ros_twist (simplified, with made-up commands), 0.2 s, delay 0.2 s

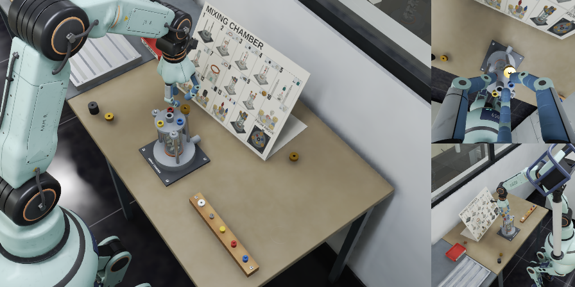R 417 116 229, 0 0 -100, -5 -100 0, 27, tips 0 -21 146, 19 11 145, -15 15 146. Base. Camera -9 -684 1235, 33 49 -81, 82 -57 -1

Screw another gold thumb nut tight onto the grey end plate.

twist: {linear: {x: -0.121, y: 0.211, z: -0.102}, angular: {x: 0.01, y: 0.00, z: 1.48}}
gripper: {position: 0.040}
thumb: {thumb_x: 0.000, thumb_y: -0.005, thumb_z: 0.005}
index: {index_x: 0.006, index_y: 0.002, index_z: 0.005}
middle: {middle_x: -0.009, middle_y: -0.005, middle_z: -0.001}
cmd_vel: {linear: {x: 0.000, y: 0.000}, angular: {z: 0.00}}
